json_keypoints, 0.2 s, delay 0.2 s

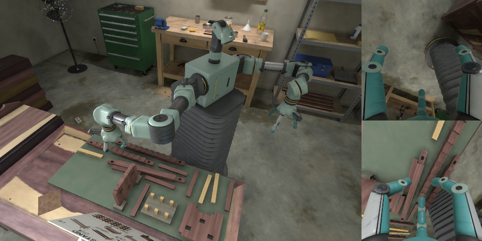R -75 -615 191, -11 4 -99, -33 94 8, 49, tips 0 -33 147, 28 16 147, -28 16 147. L 436 121 229, 0 0 -100, 0 -100 0, 142, tips 0 82 147, 71 -41 147, -71 -41 147. Base. Camera 615 -856 969, -52 53 -67, 70 71 3
{"right": {"points": [-61.6, -620.3, 310.0, -63.3, -647.6, 188.2, -85.9, -582.9, 193.5], "thumb": [0.0, -32.6, 146.8], "index": [27.9, 15.9, 146.9], "middle": [-28.1, 16.2, 146.5]}, "left": {"points": [435.8, 120.7, 348.7, 435.6, 39.9, 228.5, 435.5, 202.0, 228.9], "thumb": [0.0, 82.0, 146.6], "index": [71.1, -41.0, 146.5], "middle": [-71.1, -41.1, 146.5]}, "base": [0.0, 0.0, 0.000]}

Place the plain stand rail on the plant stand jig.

{"right": {"points": [0.7, -560.0, 327.0, 9.7, -589.3, 205.7, -20.5, -525.2, 208.7], "thumb": [0.0, -33.1, 146.8], "index": [28.6, 16.3, 146.8], "middle": [-28.9, 16.6, 146.5]}, "left": {"points": [435.9, 121.0, 348.6, 435.9, 40.1, 228.5, 435.7, 202.2, 228.7]}}
